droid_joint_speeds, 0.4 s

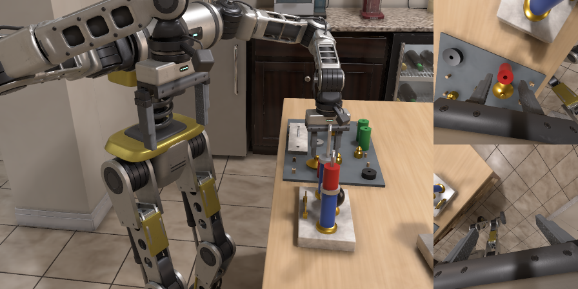R joints 114 66 -90 105 -74 109 -138, 393 -320 366, 0 0 -100, 0 -100 0, 110. L joints 67 59 -87 113 -108 80 5, 382 245 88, 0 0 -100, -77 -64 0, 50. Torso joints 467. Camera 886 -790 668, -59 68 -44, 76 65 -3

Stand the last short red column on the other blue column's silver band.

[0.00, 0.00, 0.00, 0.00, 0.00, 0.00, 0.00, 0.00, -0.15, -0.06, -0.06, -0.13, -0.14, -0.16, 0.00, 0.54, 0.000]
